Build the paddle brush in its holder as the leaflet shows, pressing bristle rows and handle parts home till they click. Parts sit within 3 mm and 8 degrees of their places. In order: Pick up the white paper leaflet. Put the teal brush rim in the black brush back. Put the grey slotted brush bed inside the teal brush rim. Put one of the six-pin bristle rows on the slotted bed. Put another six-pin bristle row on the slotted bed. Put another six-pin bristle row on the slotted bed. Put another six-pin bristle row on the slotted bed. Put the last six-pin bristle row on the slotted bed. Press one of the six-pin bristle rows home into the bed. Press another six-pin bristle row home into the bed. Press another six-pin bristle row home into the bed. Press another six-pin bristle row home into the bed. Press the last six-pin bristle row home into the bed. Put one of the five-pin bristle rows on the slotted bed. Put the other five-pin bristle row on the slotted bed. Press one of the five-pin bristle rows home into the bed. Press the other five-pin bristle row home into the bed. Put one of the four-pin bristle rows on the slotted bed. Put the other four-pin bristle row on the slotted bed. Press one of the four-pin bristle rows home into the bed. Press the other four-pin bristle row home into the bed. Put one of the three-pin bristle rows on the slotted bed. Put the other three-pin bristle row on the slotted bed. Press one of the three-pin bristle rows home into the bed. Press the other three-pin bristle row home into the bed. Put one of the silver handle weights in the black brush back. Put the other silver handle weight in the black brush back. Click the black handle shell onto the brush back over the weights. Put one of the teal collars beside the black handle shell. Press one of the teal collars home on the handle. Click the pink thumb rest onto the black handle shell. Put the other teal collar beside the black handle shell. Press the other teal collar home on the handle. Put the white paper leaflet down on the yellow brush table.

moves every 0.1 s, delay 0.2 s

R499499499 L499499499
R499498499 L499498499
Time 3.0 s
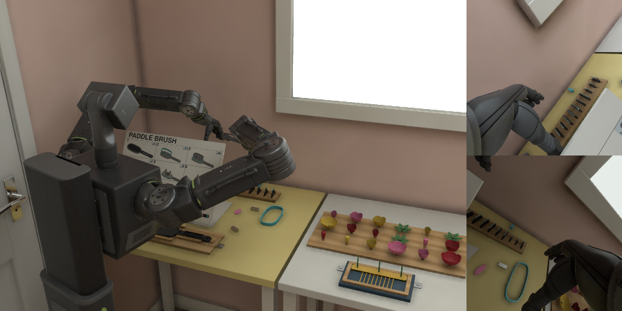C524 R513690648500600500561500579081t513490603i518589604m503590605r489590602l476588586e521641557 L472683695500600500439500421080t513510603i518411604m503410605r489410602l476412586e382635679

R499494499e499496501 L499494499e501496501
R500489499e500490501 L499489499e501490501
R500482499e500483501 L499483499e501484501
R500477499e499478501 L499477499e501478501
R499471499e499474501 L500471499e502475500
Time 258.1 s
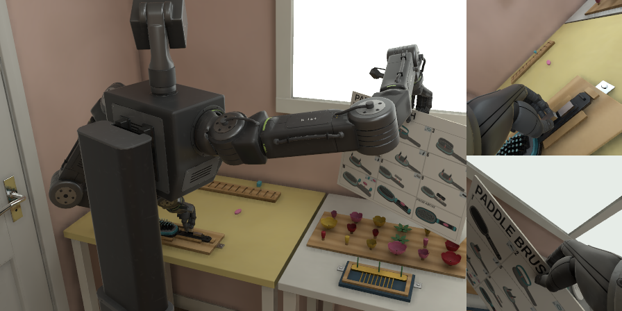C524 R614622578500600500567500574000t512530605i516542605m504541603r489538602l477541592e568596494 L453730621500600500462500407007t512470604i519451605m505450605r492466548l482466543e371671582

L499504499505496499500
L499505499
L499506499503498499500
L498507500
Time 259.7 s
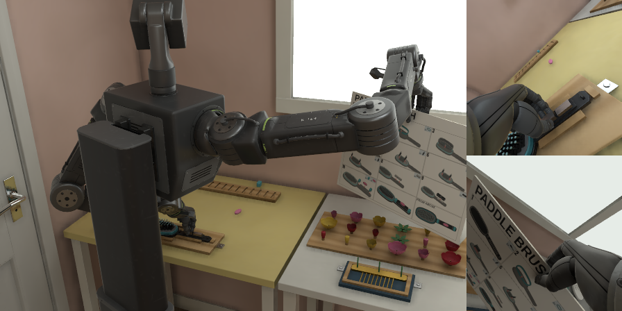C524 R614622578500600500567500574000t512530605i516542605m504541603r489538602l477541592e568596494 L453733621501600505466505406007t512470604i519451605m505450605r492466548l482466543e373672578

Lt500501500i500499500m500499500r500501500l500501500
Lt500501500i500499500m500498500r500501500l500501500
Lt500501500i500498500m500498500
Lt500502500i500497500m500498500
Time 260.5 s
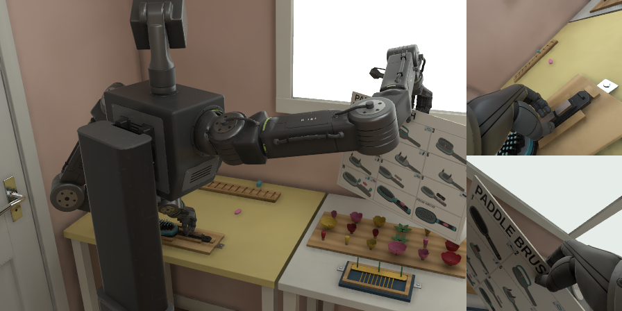C524 R614622578500600500567500574000t512530605i516542605m504541603r489538602l477541592e568596494 L453733621501600505466505406017t512475604i519445605m505445605r492466548l481467544e373672578

L498499500
L498496500l500500503
L498492500r500500502l500500502
L499486500
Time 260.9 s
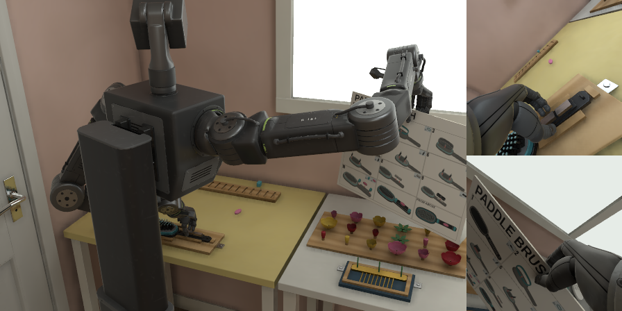C524 R614622578500600500567500574000t512530605i516542605m504541603r489538602l477541592e568596494 L453733621501600505466505406022t513478604i520443605m505443606r492466554l482468548e373672578

L499484500
L499487500
hold
hold
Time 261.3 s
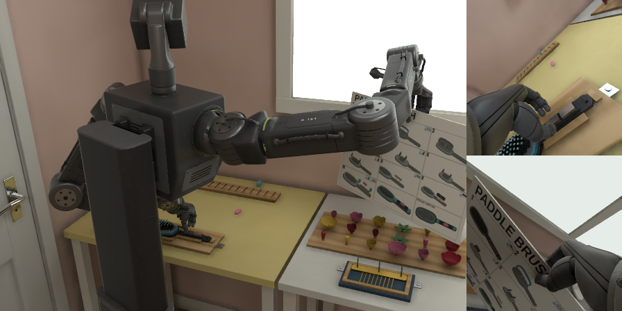C524 R614622578500600500567500574000t512530605i516542605m504541603r489538602l477541592e568596494 L453729621501600505466505406022t513478604i520443605m505443606r492466555l482467550e372671578

hold
hold
hold
hold
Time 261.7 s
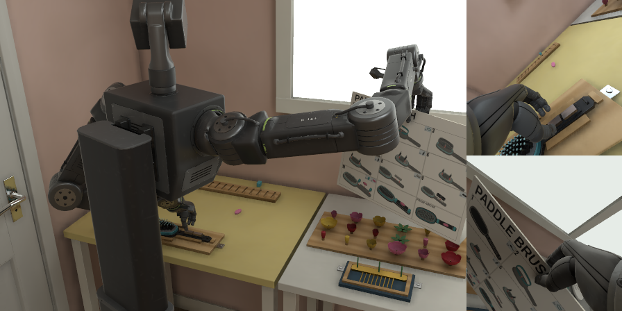C524 R614622578500600500567500574000t512530605i516542605m504541603r489538602l477541592e568596494 L453728621501600505466505406022t513478604i520443605m505443606r492466555l482467550e372671578

L492491501500498500500t500503500i500496500m500496500
L483484504500496500500t500509500i500491500m500491500
L466485508499492500500t500510500i500490500m500490500
L452491513499489500500e470472499
L441497515499487500500e467466499
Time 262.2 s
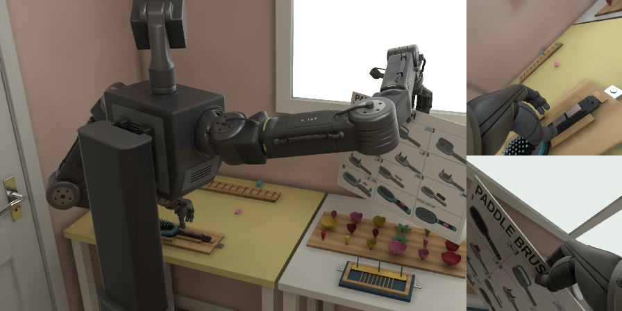C524 R614622578500600500567500574000t512530605i516542605m504541603r489538602l477541592e568596494 L450725622501600505468505405033t513484604i520437605m505437606r492466555l482467550e371669577

L436499517499485500500e467463498
L435500517499485500500e470462496
L434500517499484500500e474462495
L434500517499484501500e477463494
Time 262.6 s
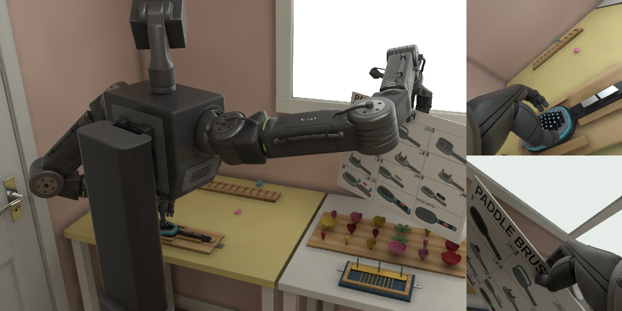C524 R614622578500600500567500574000t512530605i516542605m504541603r489538602l477541592e568595494 L432724627501600503483503402043t513489604i520433605m505433606r492466555l482467550e360659577

L434500517499484501500e482466490
L435500518499484501500e498480462
L434500518500484501500e515494442
L432500516500484501500e523502439
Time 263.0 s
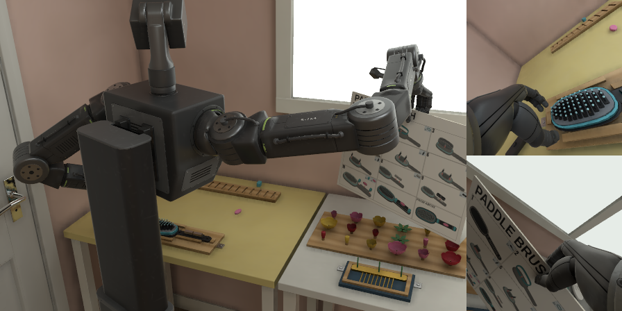C524 R614622578500600500567500574000t512530605i516542605m504541603r489538602l477541592e568595494 L411724632501600501500501400043t513489604i520433605m505433606r492466555l482467550e352647575

L433500515500484501500e521504455
L438507514500485501500e519509471
L447515513500487500500e516513484
L463522509500491500500
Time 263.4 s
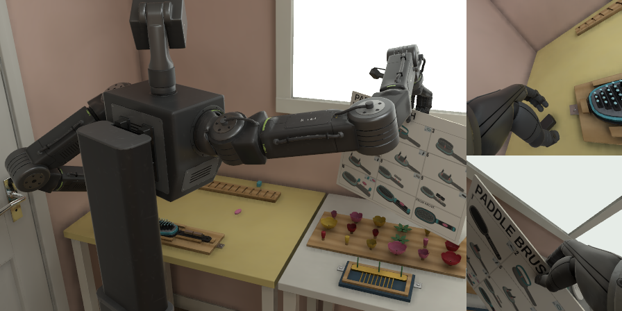C524 R614622577500600500567500574000t512530605i516542605m504541603r489538602l477541592e568596494 L390724638500600500517500402043t513489604i520433605m505433606r492466555l482467550e356645560

L478525505
L490519502
hold
hold
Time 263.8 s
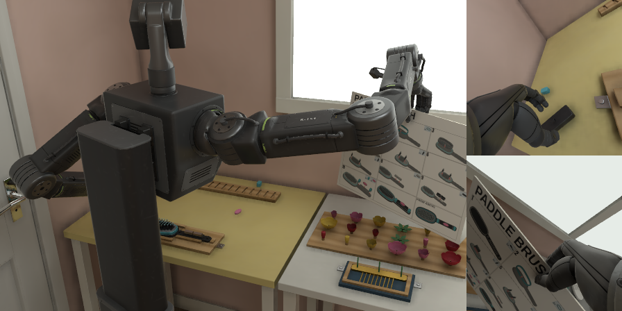C524 R614622578500600500567500574000t512530605i516542605m504541603r489538602l477541592e568596494 L379730641501600500527500404043t513489604i520433605m505433606r492466555l482467550e360649557

hold
hold
hold
hold
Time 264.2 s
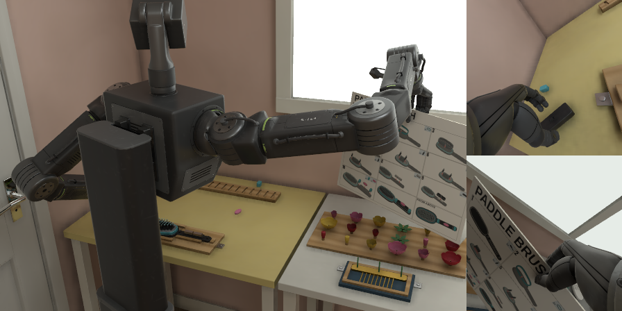C524 R614622578500600500567500574000t512530605i516542605m504541603r489538602l477541592e568596494 L378732641500600500527500404043t513489604i520433605m505433606r492466555l482467550e362651557

hold
hold
L497505502
L496511503
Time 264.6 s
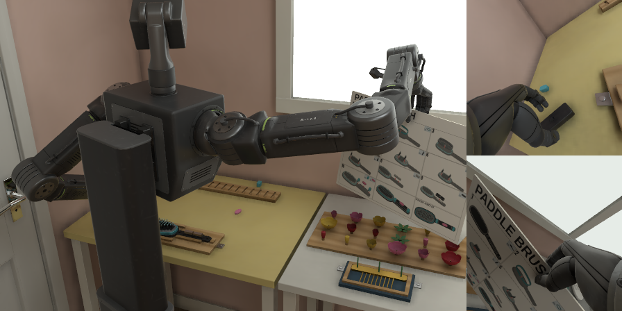C524 R614622578500600500567500574000t512530605i516542605m504541603r489538602l477541592e568596494 L378732641500600500527500404043t513489604i520433605m505433606r492466555l482467550e362651557

L496517504
L497519502
L498515501
hold
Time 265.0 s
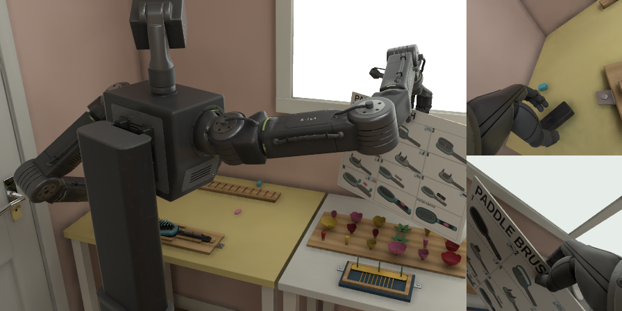C524 R614622578500600500567500574000t512530605i516542605m504541603r489538602l477541592e568596494 L377736642500600500527500404043t513489604i520433605m505433606r492466555l482467550e362652558

hold
Lt500496500i500503500m500503500
Lt500491501i500508500m500509500
Lt500488501i500512500m500513500
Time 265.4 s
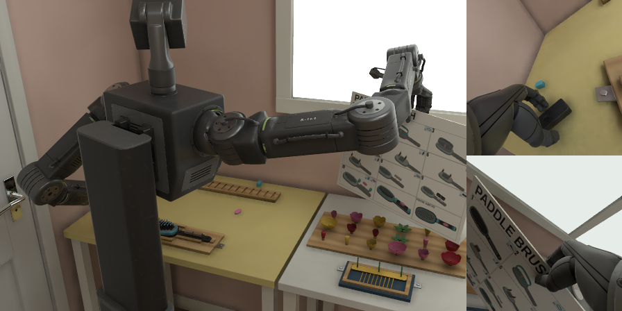C524 R614622578500600500567500574000t512530605i516542605m504541603r489538602l477541592e568596494 L377738642500600500527500404043t513489604i520433605m505433606r492466555l482467550e364655559

Lt500489500i500511500m500511500
Lt500494499i500503500m500504499
Lt501489496i500504498m500505497r500500498l500499498
Lt501482494i499507497m500508496l501500498
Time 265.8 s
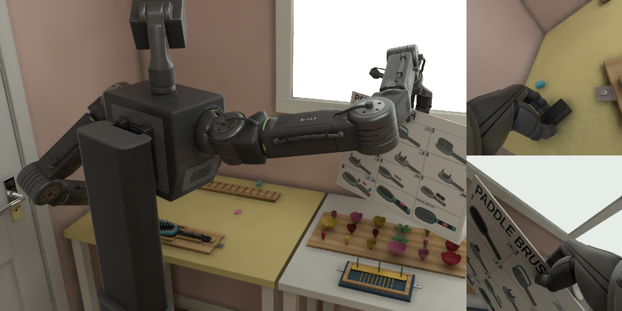C524 R614622578500600500567500574000t512530605i516542605m504541603r489538602l477541592e568596494 L377738642500600500527500404023t513479605i520444606m505444606r492466555l482467550e364655558

Li499508497r500500497l501500498
Lt501483495i499509498m500509497l501500498
Lr500500498l500500498
Lr500500498l500500498
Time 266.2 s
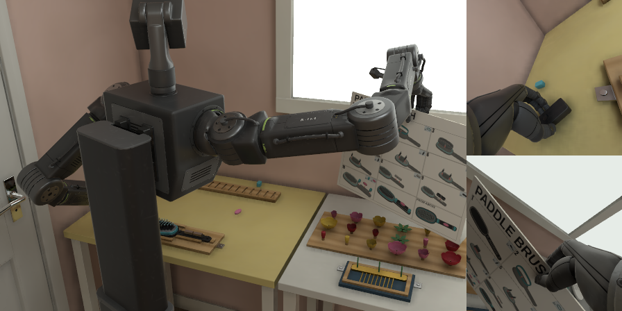C524 R614622578500600500567500574000t512530605i516542605m504541603r489538602l477541592e568596494 L377738642500600500527500404021t513477604i520444605m505444605r492466553l483467548e364655558

Lr500500498l500500498
hold
Lr499500498l500499498
hold
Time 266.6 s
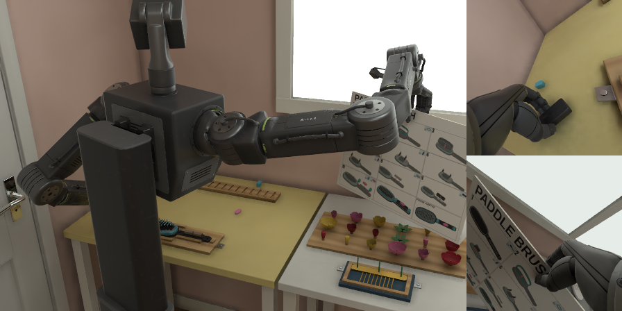C524 R614622578500600500567500574000t512530605i516542605m504541603r489538602l477541592e568596494 L377738642500600500527500404021t513478604i520444605m506444605r492467550l483467545e364655558

L499492500
L499478500t502483495r500499499l500499499
L504463498500501500500
L513452495500503500500
L529456491500507500500
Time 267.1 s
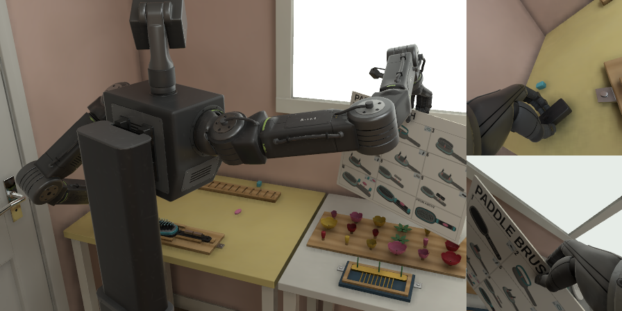C524 R614622578500600500567500574000t512530605i516542605m504541603r489538602l477541592e568596494 L377736642500600500527500404021t513478604i520444605m506444605r491466548l482466543e363653558

L546470486500511500500r500499499
L559485483500515500500
L566495481500516500500
L568499481500517499500
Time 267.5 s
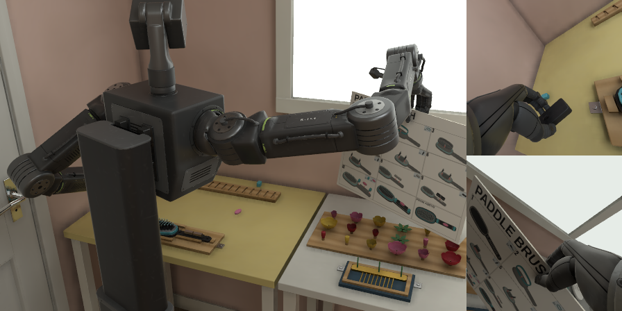C524 R614622578501600500567500574000t512530605i516542605m504541603r489538602l477541592e568596494 L385722640500600500521500402021t513478604i520444605m506444605r492465548l482465543e360647555

L568500481500517499500e510517504
L568500481499517499500e502516517
L568500481499517499500e503519521
L568500480499517499500e510524518
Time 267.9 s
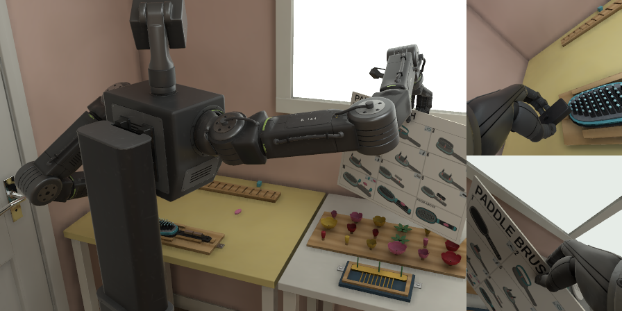C524 R614622578500600500567500574000t512530605i516542605m504541603r489538602l477541592e568596494 L407721633499600500503500400021t513478604i520444605m506444605r492465547l482465543e365652552

L568500480500517499500e517528515
L569500480500517499500e517530523
L569499480500517499500e520532525
L563504482499516499500
